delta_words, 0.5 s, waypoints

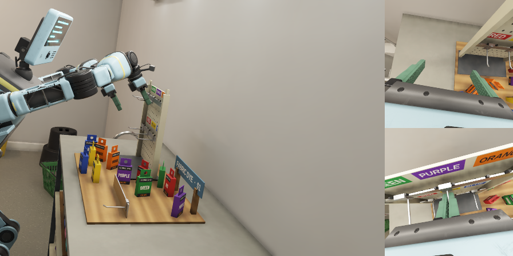R -161 250 1693, 54 81 20, 34 0 -94, 3. L -325 328 1898, 55 83 13, 23 0 -97, 110. Base. Camera 1420, 3 19 98, 98 -17 0

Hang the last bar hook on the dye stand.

R left 1 up 2 open 13 L right 0
